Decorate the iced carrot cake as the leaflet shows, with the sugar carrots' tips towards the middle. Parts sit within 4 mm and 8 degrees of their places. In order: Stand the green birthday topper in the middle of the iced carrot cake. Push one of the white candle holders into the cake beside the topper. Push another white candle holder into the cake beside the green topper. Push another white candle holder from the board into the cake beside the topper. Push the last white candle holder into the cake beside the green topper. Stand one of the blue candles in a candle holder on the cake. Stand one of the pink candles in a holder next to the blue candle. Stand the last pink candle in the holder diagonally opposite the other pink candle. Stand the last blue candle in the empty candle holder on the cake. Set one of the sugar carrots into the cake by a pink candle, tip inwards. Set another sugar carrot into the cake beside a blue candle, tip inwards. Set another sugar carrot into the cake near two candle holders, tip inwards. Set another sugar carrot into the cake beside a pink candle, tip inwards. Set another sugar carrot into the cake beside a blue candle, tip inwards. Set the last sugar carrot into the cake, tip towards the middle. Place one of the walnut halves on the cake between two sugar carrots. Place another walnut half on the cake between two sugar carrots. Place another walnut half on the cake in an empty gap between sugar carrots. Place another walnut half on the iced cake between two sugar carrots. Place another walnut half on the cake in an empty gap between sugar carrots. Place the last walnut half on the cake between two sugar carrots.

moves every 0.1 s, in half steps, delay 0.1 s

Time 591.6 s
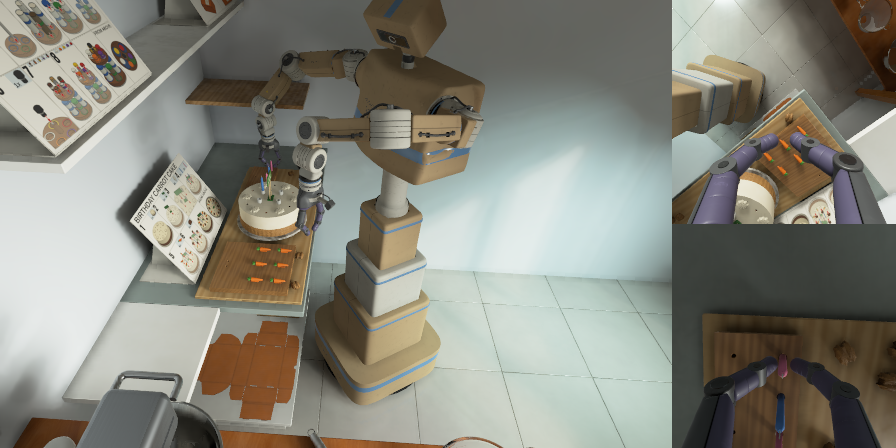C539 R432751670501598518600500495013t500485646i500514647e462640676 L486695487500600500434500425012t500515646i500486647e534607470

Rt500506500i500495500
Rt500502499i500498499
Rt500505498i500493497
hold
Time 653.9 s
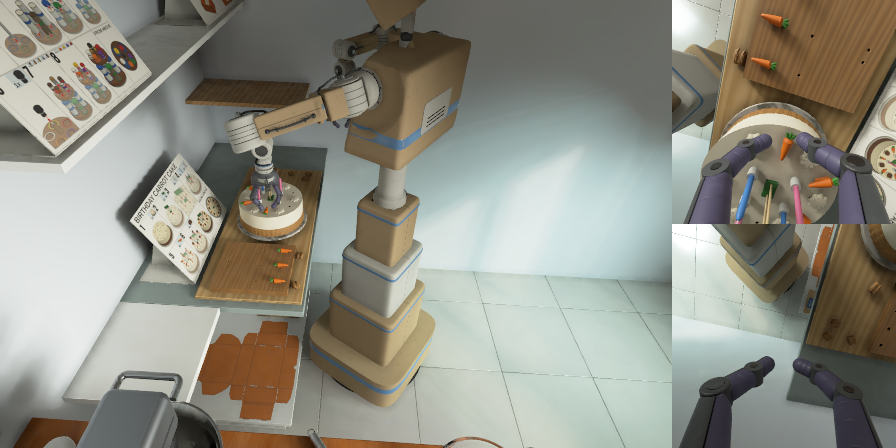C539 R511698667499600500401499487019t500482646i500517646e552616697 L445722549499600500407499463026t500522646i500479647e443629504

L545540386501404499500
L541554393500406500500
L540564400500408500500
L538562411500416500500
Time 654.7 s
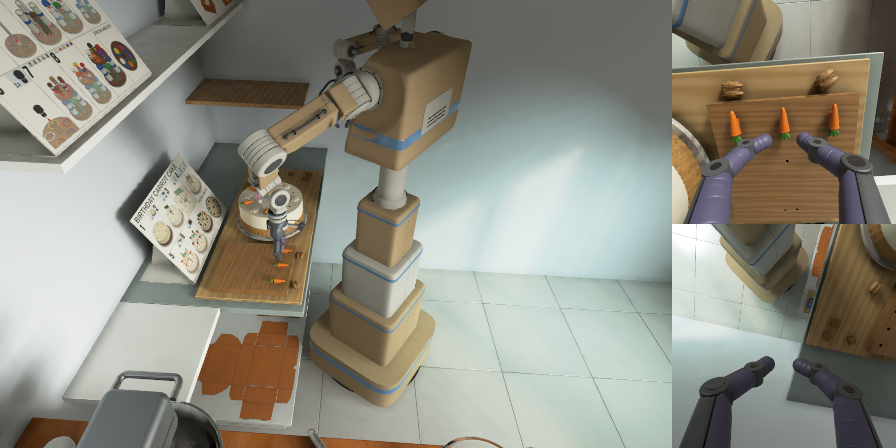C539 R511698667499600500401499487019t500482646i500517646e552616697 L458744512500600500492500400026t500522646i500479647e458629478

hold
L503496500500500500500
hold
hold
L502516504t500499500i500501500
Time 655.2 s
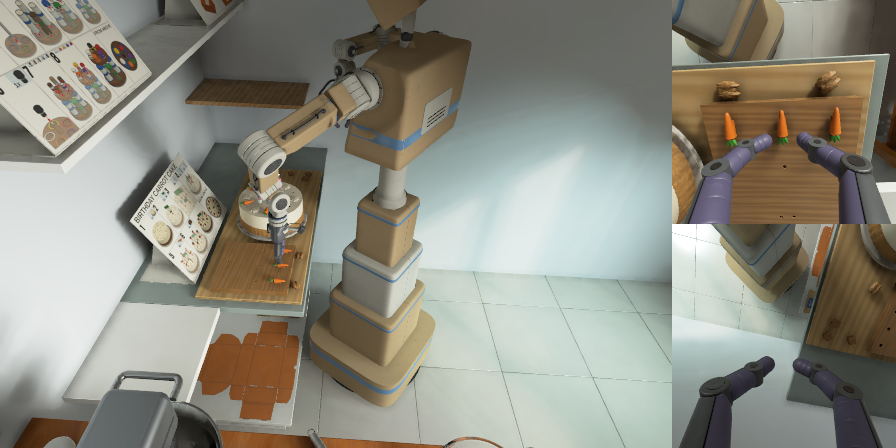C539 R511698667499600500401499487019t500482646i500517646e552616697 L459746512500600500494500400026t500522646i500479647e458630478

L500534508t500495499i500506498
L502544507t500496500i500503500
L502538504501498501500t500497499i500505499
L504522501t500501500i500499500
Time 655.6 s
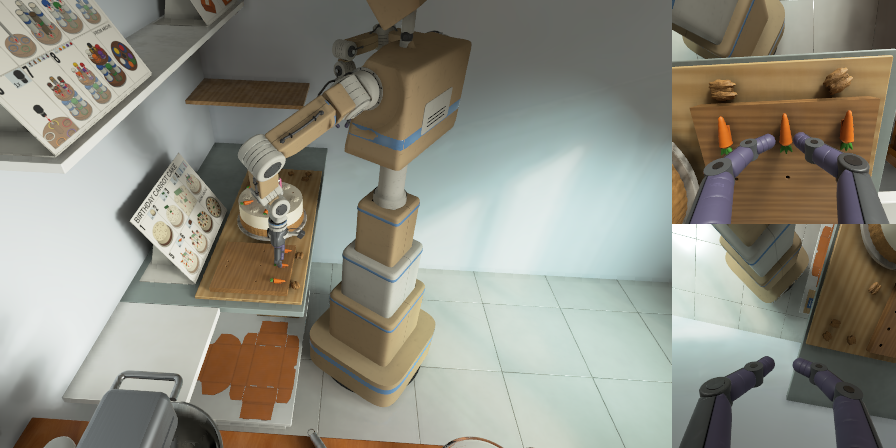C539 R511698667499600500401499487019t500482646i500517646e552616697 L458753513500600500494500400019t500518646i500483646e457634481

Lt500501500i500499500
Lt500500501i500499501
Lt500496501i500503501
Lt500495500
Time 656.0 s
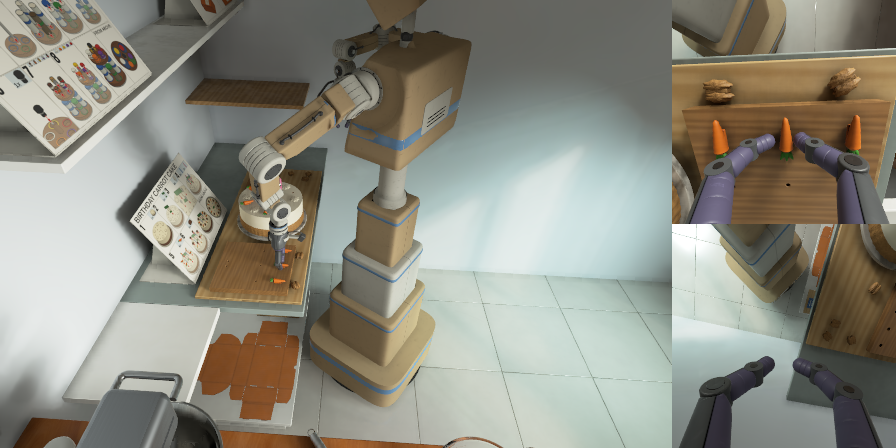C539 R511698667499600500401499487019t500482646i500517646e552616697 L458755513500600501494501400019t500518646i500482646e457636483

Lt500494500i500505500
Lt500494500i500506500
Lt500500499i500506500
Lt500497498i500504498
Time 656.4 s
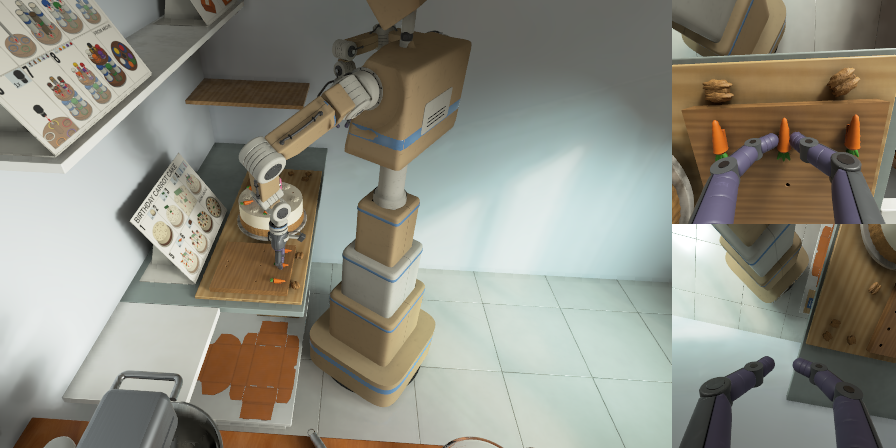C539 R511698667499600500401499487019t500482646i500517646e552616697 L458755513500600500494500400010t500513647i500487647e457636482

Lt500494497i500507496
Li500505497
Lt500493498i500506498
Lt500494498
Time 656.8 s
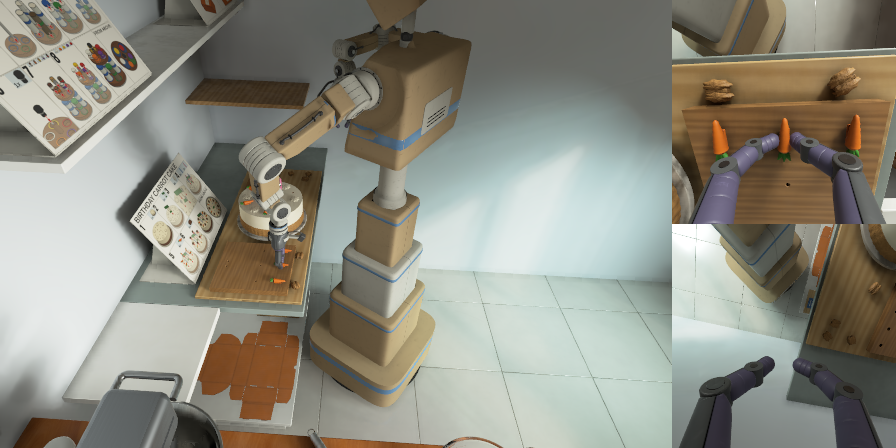C539 R511698667499600500401499487019t500482646i500517646e552616697 L458755513500600500494500400009t500513646i500487646e457636483

hold
L501494501
L501476501t500496499i500506498
L502458504499504499500i500505498
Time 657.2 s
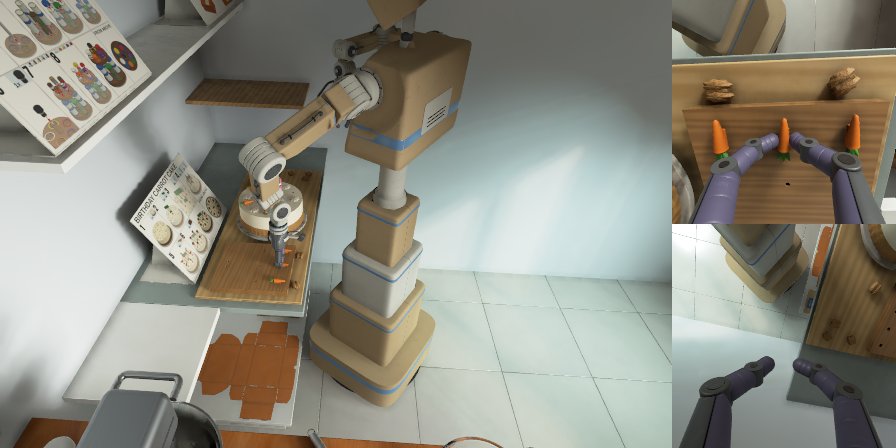C539 R511698667499600500401499487019t500482646i500517646e552616697 L458754513500600500494500400009t500513646i500487647e457636482

L505442521499520499500t500497499i500504498
L505434544500542500500
L507426573500568500500
L506420595500586500500i500504499
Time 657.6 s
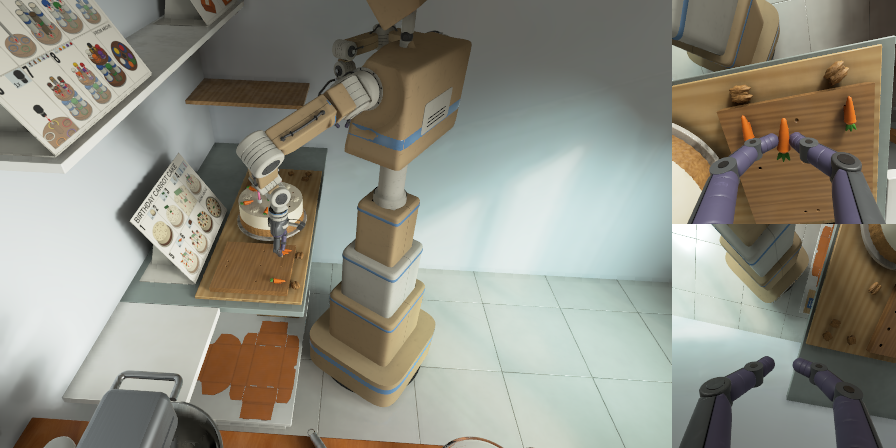C539 R511698667499600500401499487019t500482646i500517646e552616697 L459742519500600500475500403010t500513646i500487647e457631481

L507416606499598499500
L508418604497598500500e447498585
L508418607499600501500i500504499e444490602
L508420607499600501500e445474619
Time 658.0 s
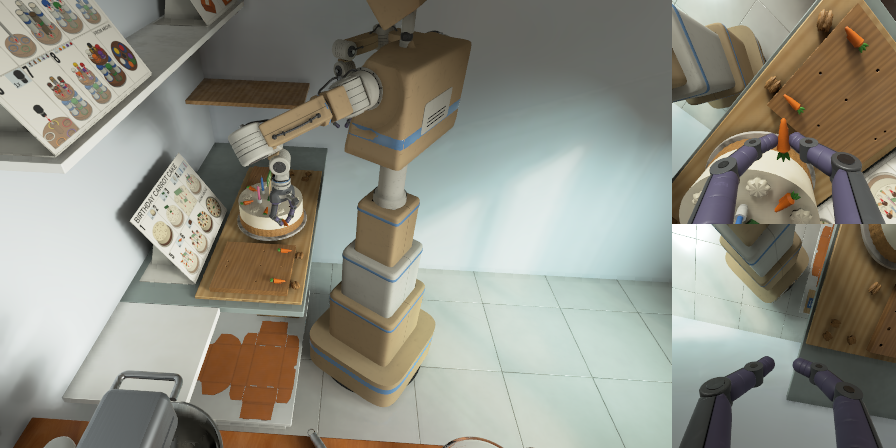C539 R511698667499600500401499487019t500482646i500517646e552616697 L460726540500600501420501440010t500513646i500486647e449630492

L510430614499602499500e447448643
L508446619497602500500t500498499e460442652
L507468626497602500500e480450655
L510486628499600499500e501470647
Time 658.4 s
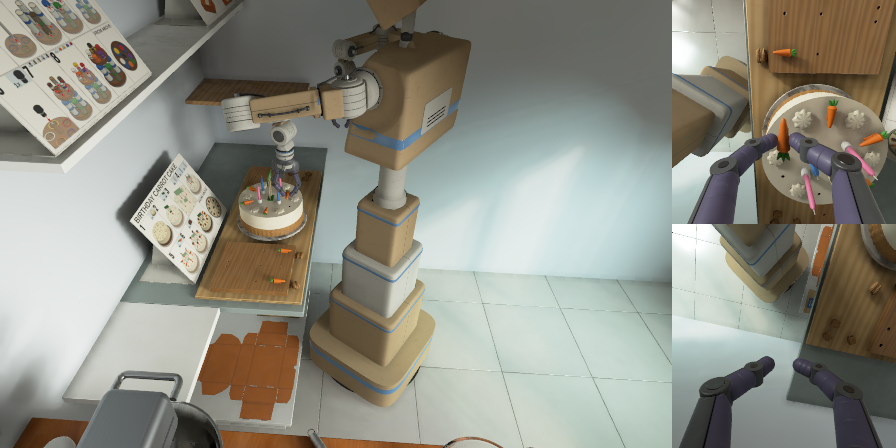C539 R511698667499600500401499487019t500482646i500517646e552616697 L461714564500600500400500509010t500513646i500486647e439622518

L510496631500598500500e514482635
L511506624501598501500e525496621
L509534586503590500500e526522583
L505562547503580500500e522542549
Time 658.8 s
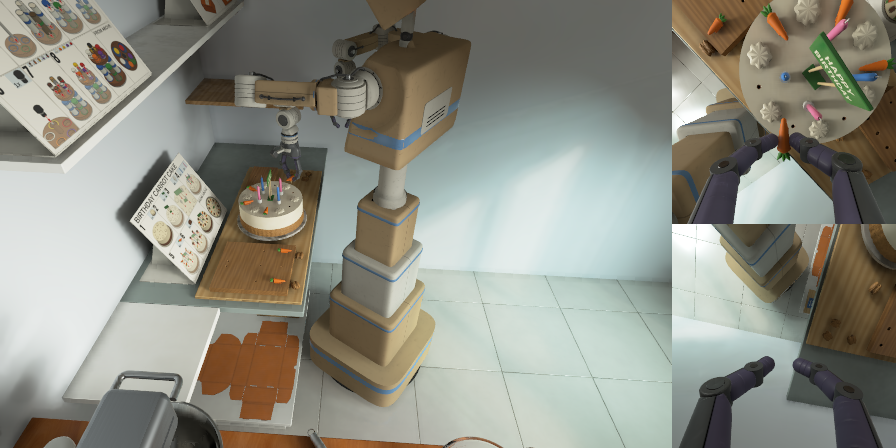C539 R511698667499600500401499487019t500482646i500517646e552616697 L463714590500600499430501571010t500513646i500487647e442617547

L502564513503552500500
L501550499501524501500
L503526494501506501500
L503508497
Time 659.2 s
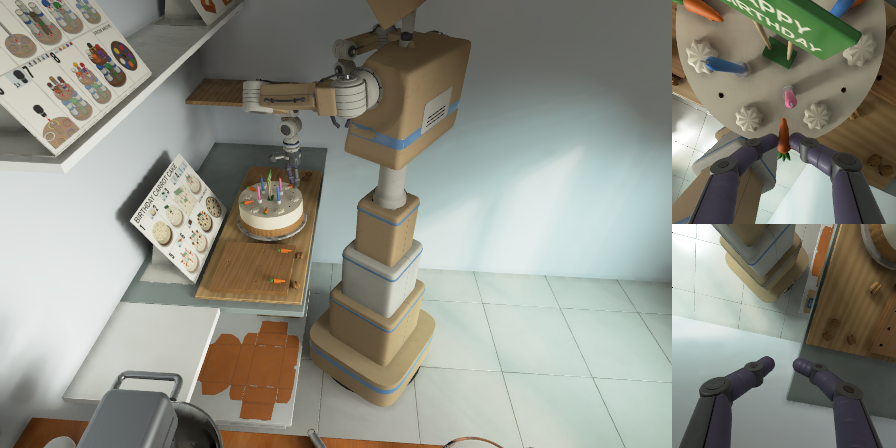C539 R511698667499600500401499487019t500482646i500517646e552616697 L463726593500600499456501590010t500513646i500487647e445625554

hold
hold
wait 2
L501498496
hold
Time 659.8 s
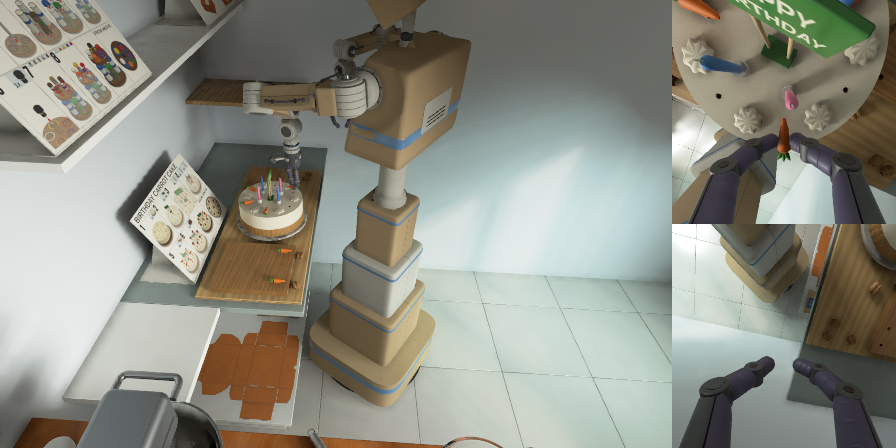C539 R511698667499600500401499487019t500482646i500517646e552616697 L463727593500600500456500590010t500513646i500487647e445626553

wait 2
L501498499500498500500
L501500499500494500500
L500502497501492501500
L500504497501492501500
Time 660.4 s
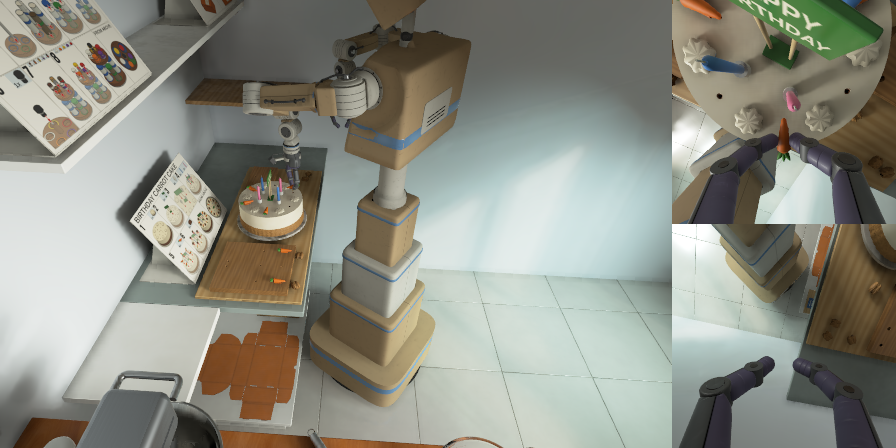C539 R511698667499600500401499487019t500482646i500517646e552616697 L463727593500600500454501589010t500513646i500487647e445626553

L501506499
L501508499
L503508497
L503508497
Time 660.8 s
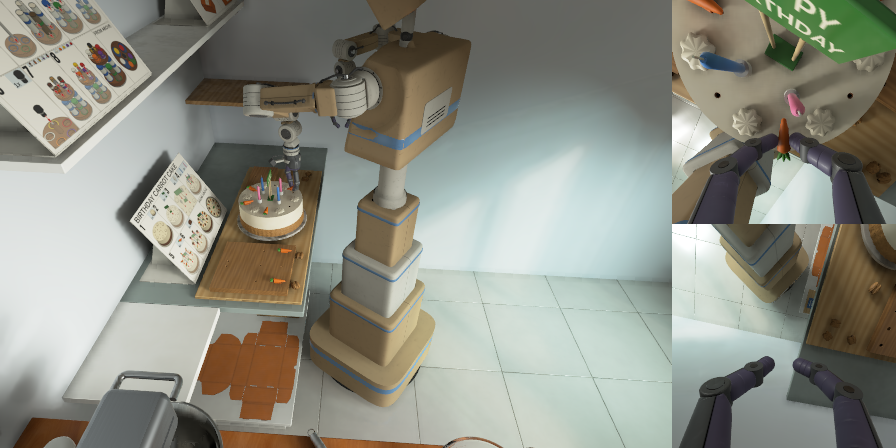C539 R511698667499600500401499487019t500482646i500517646e552616697 L463729593500600500451500587010t500513646i500487647e445627553

L501508499
L501508499
L501508499
L501508499
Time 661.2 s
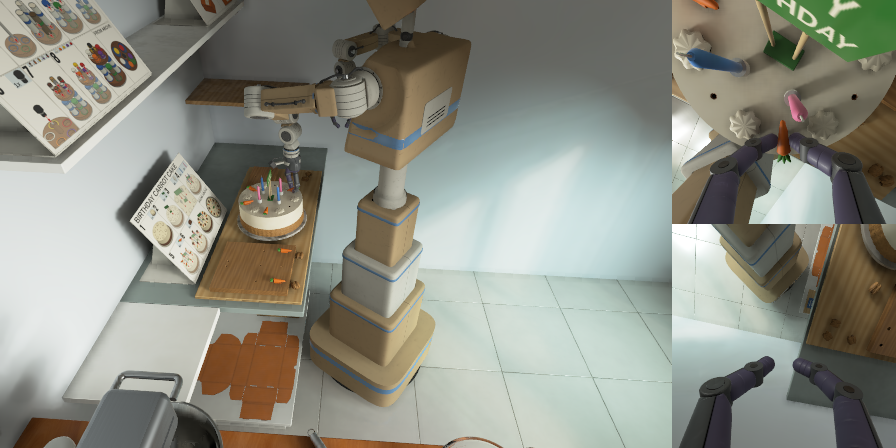C539 R511698667499600500401499487019t500482646i500517646e552616697 L463731593500600500451500587010t500513646i500487647e446629553

L501506499t500499500i500502499
Lt500501500i500501500
Lt500502500i500498500
Lt500504500i500495500
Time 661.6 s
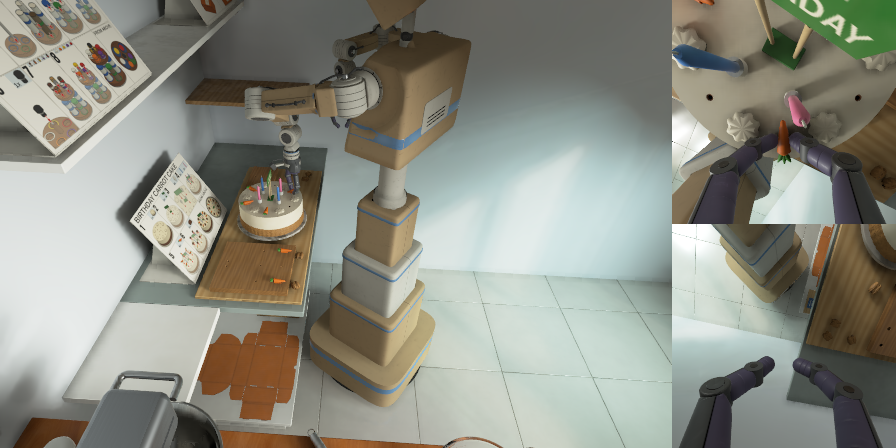C539 R511698667499600500401499487019t500482646i500517646e552616697 L463733593500600500451500587011t500514646i500486647e446630553

Lt500504500
hold
Li500497500
hold
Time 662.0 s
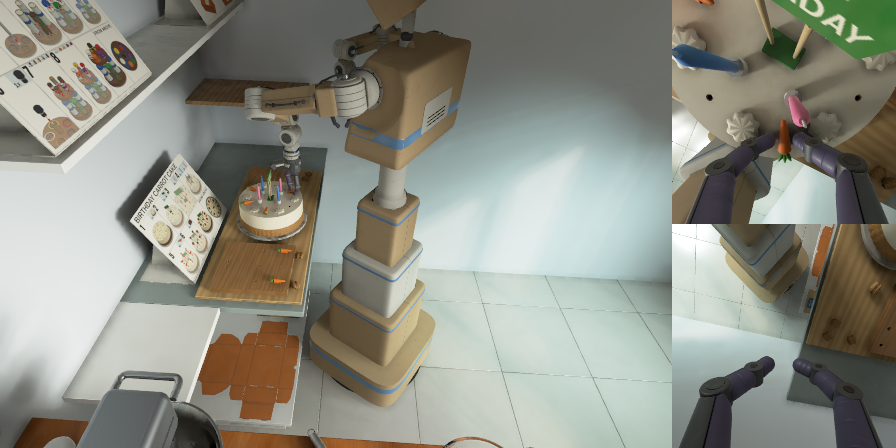C539 R511698667499600500401499487019t500482646i500517646e552616697 L463733593500600500451500587020t500518646i500482647e446630553

Lt500501500
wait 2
L503476497
L504456493t500503500i500497501
L509446470500506500500i500498500
L518452440499514499500
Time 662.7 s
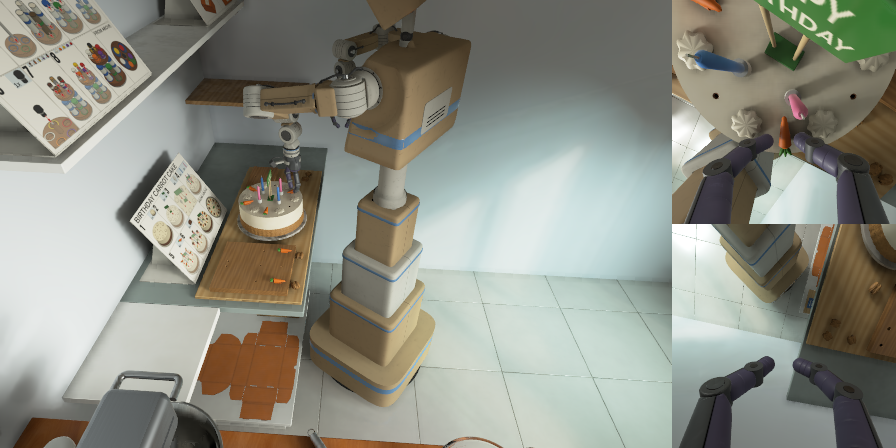C539 R511698667499600500401499487019t500482646i500517646e552616697 L463728592500600500451500587023t500520646i500480647e445627552

L527468405499518499500
L533486379499520499500
L535498368500520500500
L534504363500520500500e492504398
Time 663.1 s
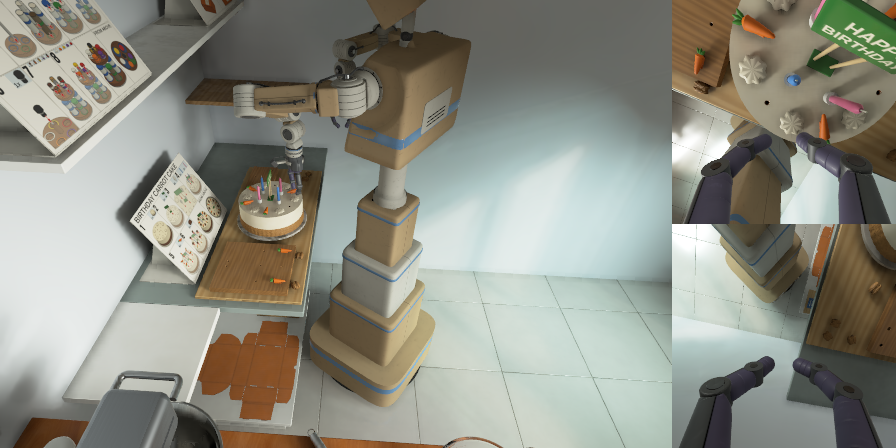C539 R511698667499600500401499487019t500482646i500517646e552616697 L468722572500600500463500593026t500522646i500479647e440624534

L528516364499520499500e503512387
L520528369499520499500e519528361
L510542374499520499500e537530345
L500552376500520500500e558522340
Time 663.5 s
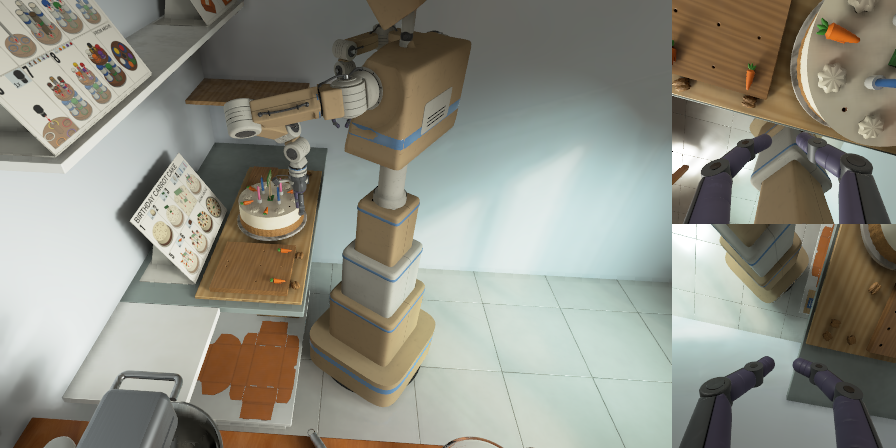C539 R511698667499600500401499487019t500482646i500517646e552616697 L473725547500600500475500597026t500522646i500479647e441626514

L489552373500522500500
L477544370499522501500
L463534374501522501500
L453526378501522501500
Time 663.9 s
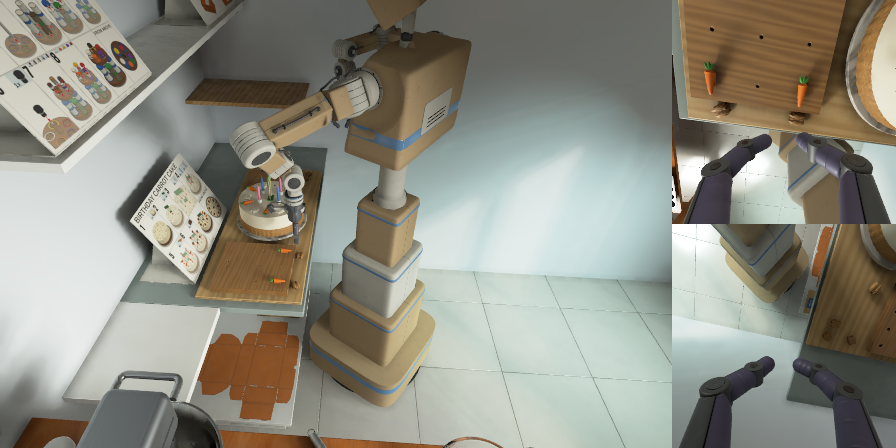C539 R511698667499600500401499487019t500482646i500517646e552616697 L469737518501600499491501600026t500522646i500479647e456625479

L451518387501520501500
L455516399501518501500
L469522431501512501500
L485528466
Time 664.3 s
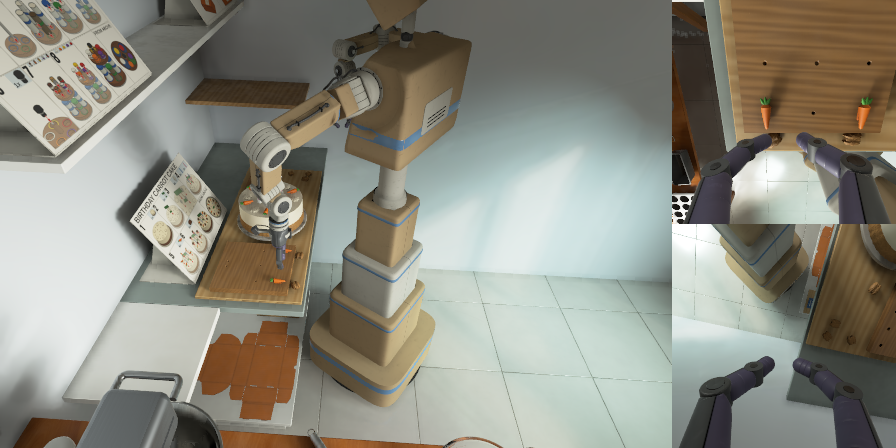C539 R511698667499600500401499487019t500482646i500517646e552616697 L459742496500600500504500600026t500522646i500479647e462621471

L497520489500502500500
hold
hold
L504496501
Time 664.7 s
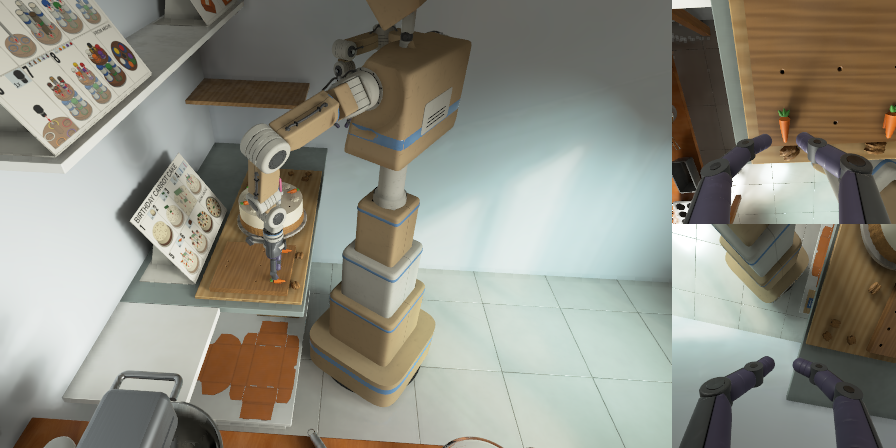C539 R511698667499600500401499487019t500482646i500517646e552616697 L457746493501600500506500600026t500522646i500479647e461623473

hold
hold
L503496503
hold
L503496503
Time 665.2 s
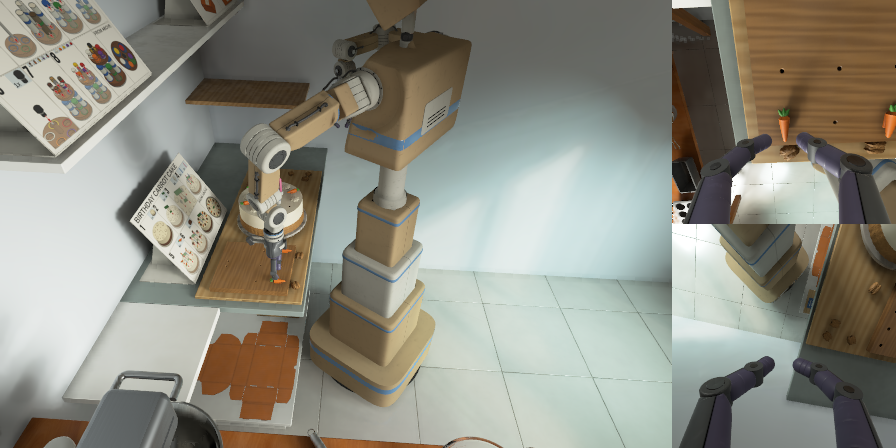C539 R511698667499600500401499487019t500482646i500517646e552616697 L458745493501600500506500600026t500522646i500479647e461623473

hold
hold
hold
L503518500499500501500t500497499i500503499
L503536500t500496499i500506499e489534520
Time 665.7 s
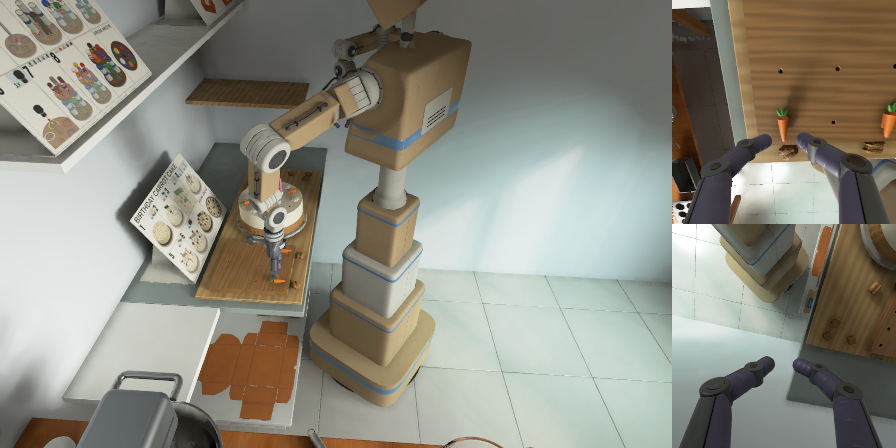C539 R511698667499600500401499487019t500482646i500517646e552616697 L458745494500600500506500600026t500522646i500479647e461624473

L503544500t500499500i500502500
L503536500t500497499i500505498
L501522501t500499500i500501500
Lt500497499i500505499
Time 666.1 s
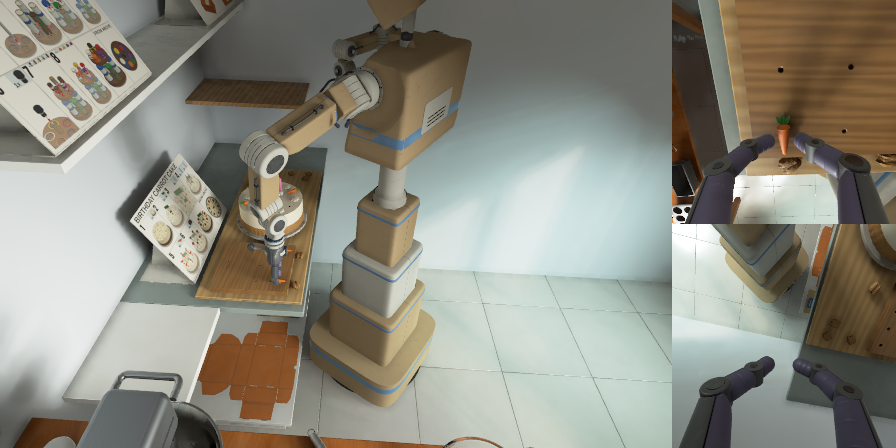C539 R511698667499600500401499487019t500482646i500517646e552616697 L458754494500600500506500600018t500518645i500484645e459630477

Lt500500501i500500501
Lt500498500i500503500
L503496500t500497501i500502501
hold
Lt500496501i500503501
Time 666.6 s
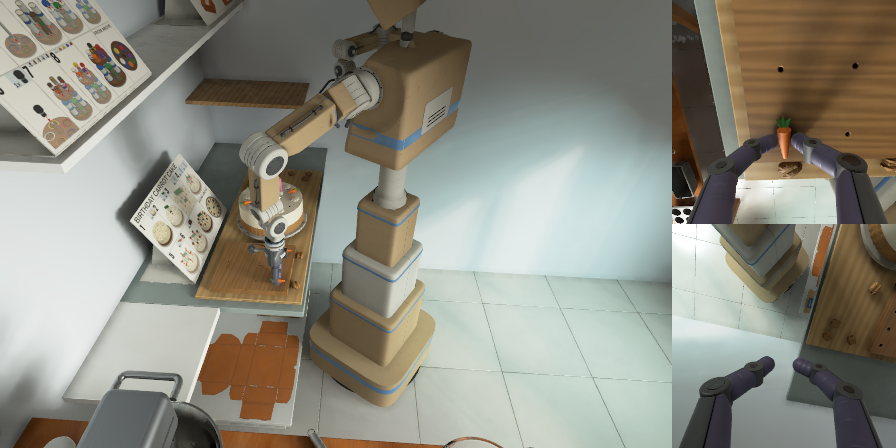C539 R511698667499600500401499487019t500482646i500517646e552616697 L458755493500600500506500600012t500516645i500487646e459630477

Lt500499500i500501500
Lt500497498i500505497
Lt500497498i500506497
Lt500495498i500507498
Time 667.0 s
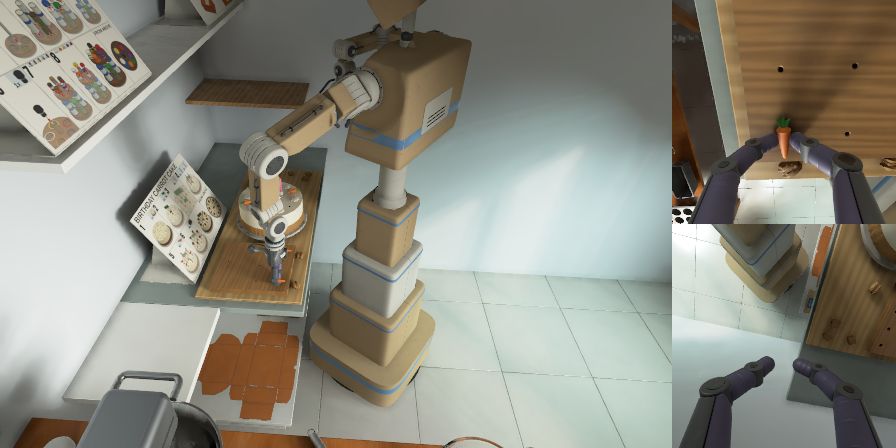C539 R511698667499600500401499487019t500482646i500517646e552616697 L458755493500600500506500600010t500514646i500487646e459630477

hold
hold
hold
L503478500501500501500t500496499i500506498
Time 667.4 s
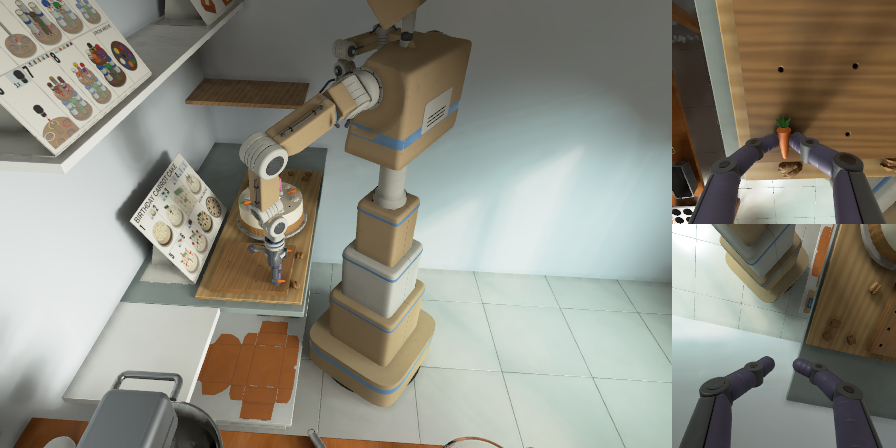C539 R511698667499600500401499487019t500482646i500517646e552616697 L458755493500600500506500600009t500514646i500488646e459630477

L503458503501498501500t500497499i500505498
L505446518500484500500i500504498
L505442538500462500500i500504499
L504436565500434500500t500498499i500503499
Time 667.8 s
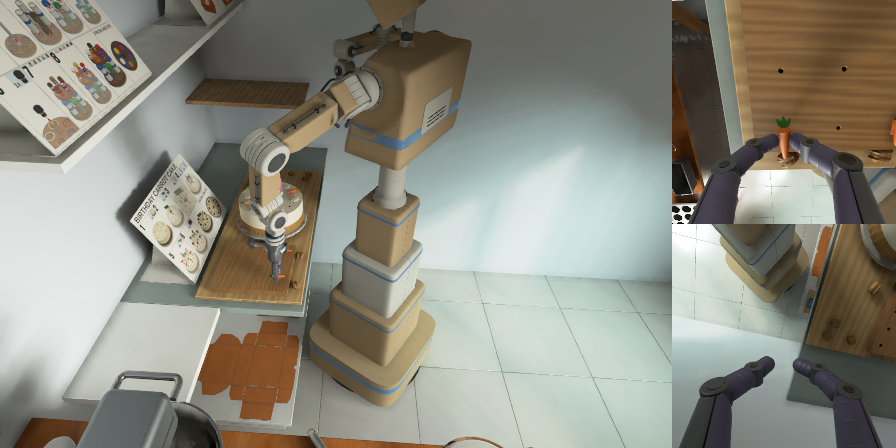C539 R511698667499600500401499487019t500482646i500517646e552616697 L458747496500600500498500600009t500514646i500488646e461624473

L505430588500412500500
L507428600501402499500
L508428602501398499500t500498500
L508428602500396500500
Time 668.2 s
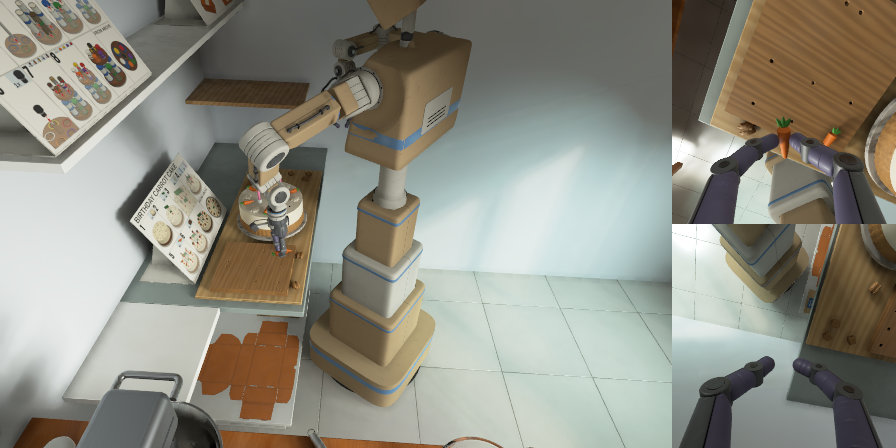C539 R511698667499600500401499487019t500482646i500517646e552616697 L459735511499600501449499586010t500514646i500487647e460622474

L508432602499398499500e445512569
L507440606499396499500i500503499
L505450610499396499500
L507470614499398499500
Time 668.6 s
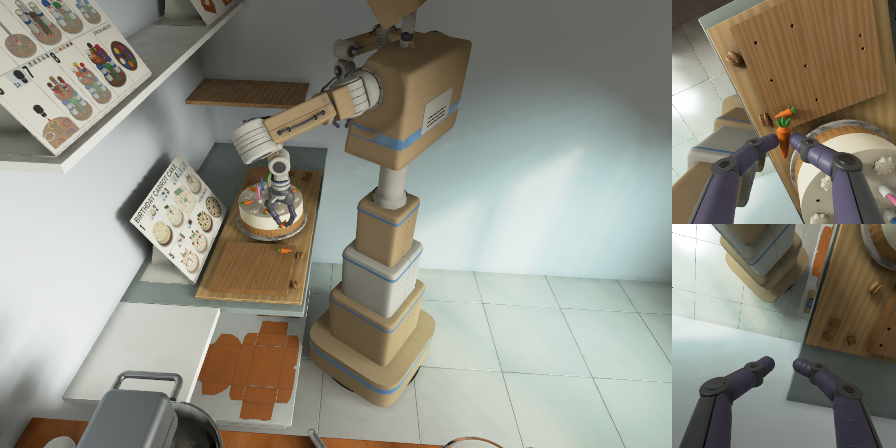C539 R511698667499600500401499487019t500482646i500517646e552616697 L460721531499600501405499530010t500514646i500487647e451624486

L510486620499398499500e447512637
L510496623500396500500e457494650
L508500619500398500500e474494641
L508514590500408500500e492510601
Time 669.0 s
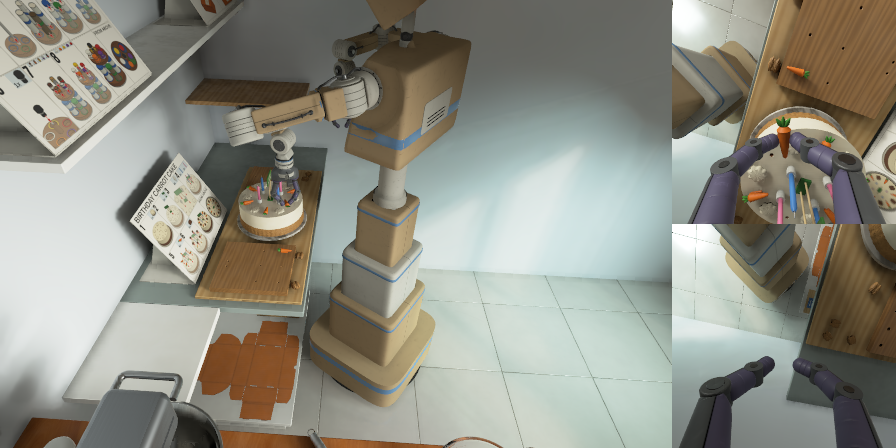C539 R511698667499600500401499487019t500482646i500517646e552616697 L461718555499600500409500459010t500514646i500487647e441626513

L508530561501422499500e504526562
L506538528503452500500
L503534508501480501500
L501520499501494501500
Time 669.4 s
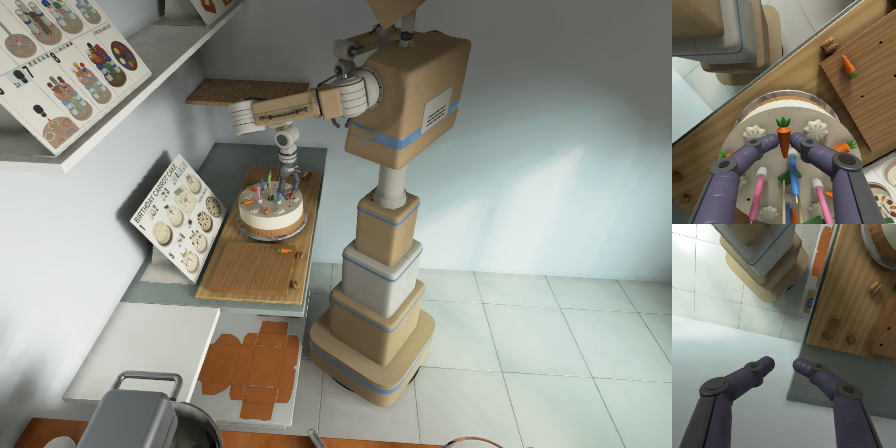C539 R511698667499600500401499487019t500482646i500517646e552616697 L462724570500600500442500418010t500514646i500487647e441630528

L501506499
hold
hold
hold
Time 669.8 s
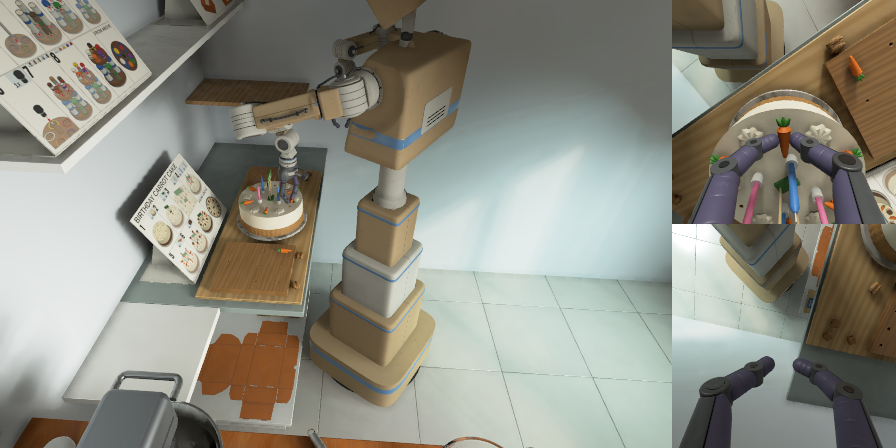C539 R511698667499600500401499487019t500482646i500517646e552616697 L462727570499600500444500417010t500514646i500487647e441632528

hold
hold
L503496497
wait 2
L503498500
hold
L503500500
L500504503500498500500
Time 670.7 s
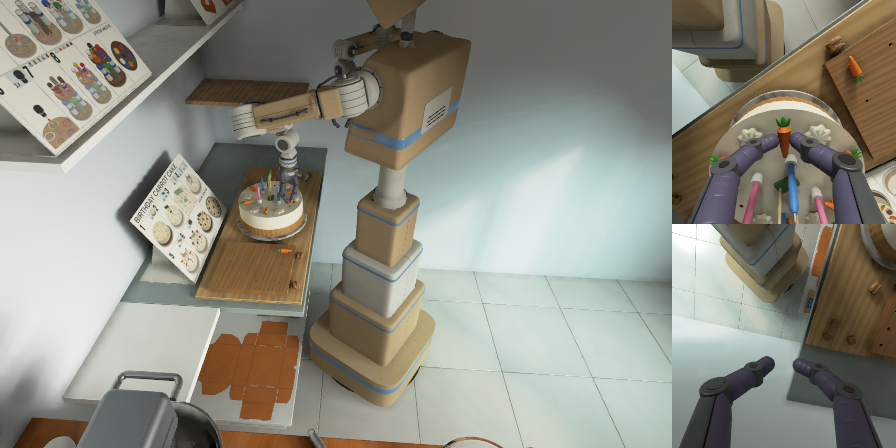C539 R511698667499600500401499487019t500482646i500517646e552616697 L462727569499600500444500417010t500514646i500487647e441632528

L500506503
L501508501
L503510500
L501510499
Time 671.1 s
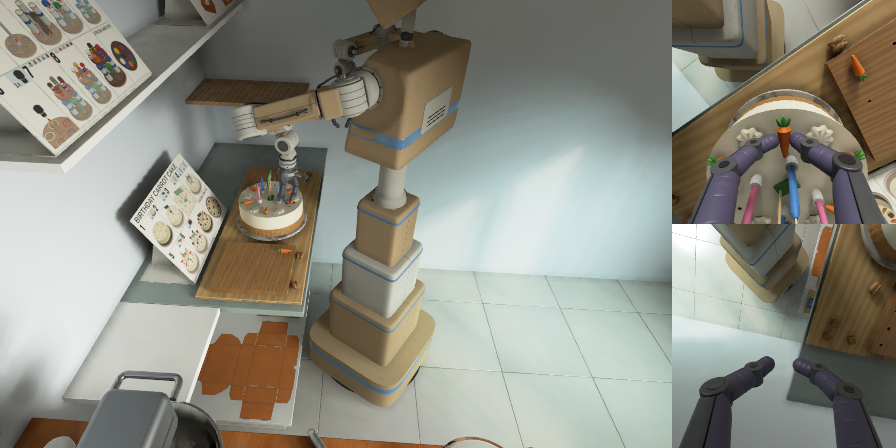C539 R511698667499600500401499487019t500482646i500517646e552616697 L462728570500600500445500416010t500514646i500487647e441633528

L501508499
L503508500
L503510500
L503510500
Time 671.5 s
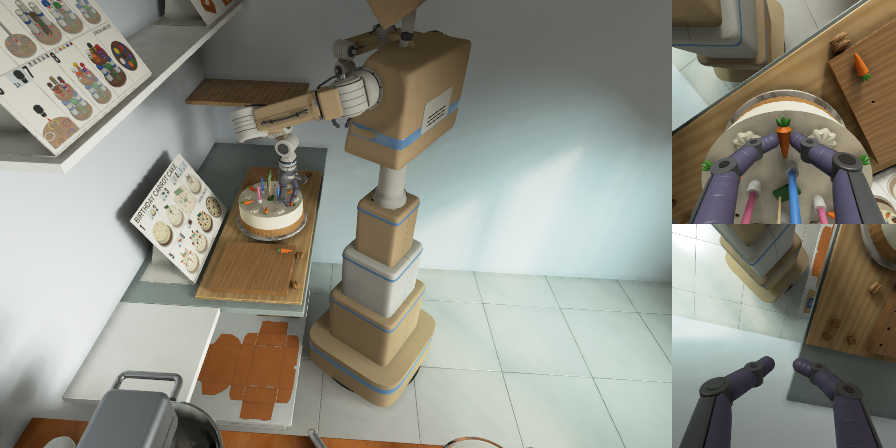C539 R511698667499600500401499487019t500482646i500517646e552616697 L462731570500600500445500417010t500514646i500487647e442635528

L501506499t500499500i500501500
Lt500499500i500501500
Lt500502500i500498500
Lt500505500i500496500
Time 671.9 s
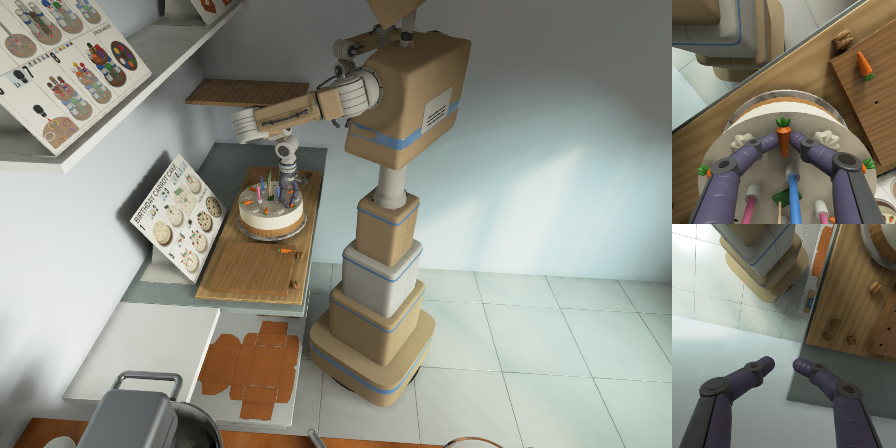C539 R511698667499600500401499487019t500482646i500517646e552616697 L462732570500600500445500417010t500514647i500487647e442635528

Lt500505500i500495500
hold
Lt500502500i500498500
hold
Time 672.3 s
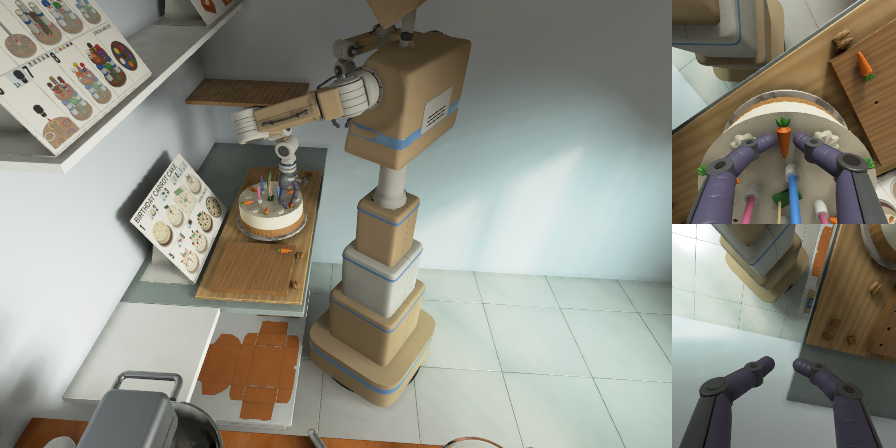C539 R511698667499600500401499487019t500482646i500517646e552616697 L462733570500600500445500416021t500519646i500482647e442635528

hold
L503498500
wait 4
L503478500
L503458494500498500500t500503500i500497500
L501446473497486497500
L500452448496474493500t500502500
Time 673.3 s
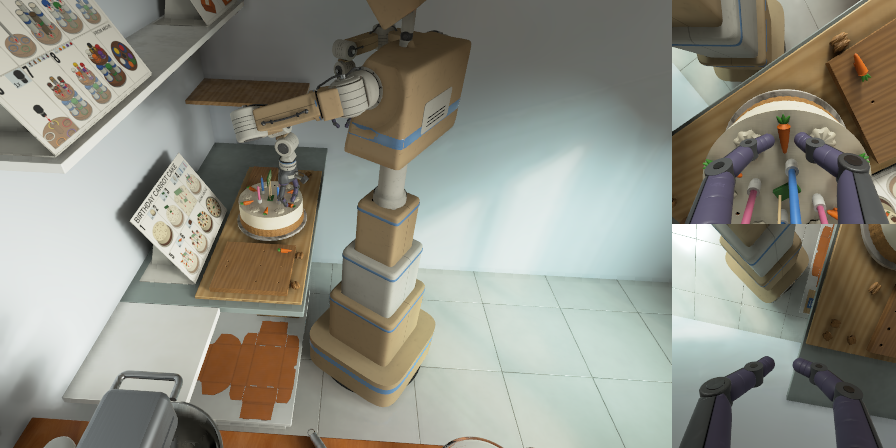C539 R511698667499600500401499487019t500482646i500517646e552616697 L462729570500600500445500416022t500520646i500482647e442633527

L498478412494466489500
L497510387494462486500
L497546384495462485500
L496568394495462487500e528510413
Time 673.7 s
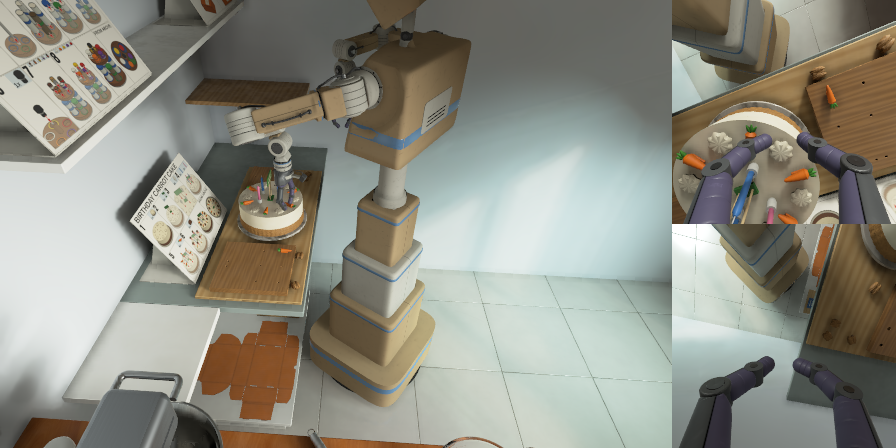C539 R511698667499600500401499487019t500482646i500517646e552616697 L461726551508600497468500405026t500522646i500479647e443630506

L496576405497464489500
L498570421498470490500
L500556448500480494500
L502540477
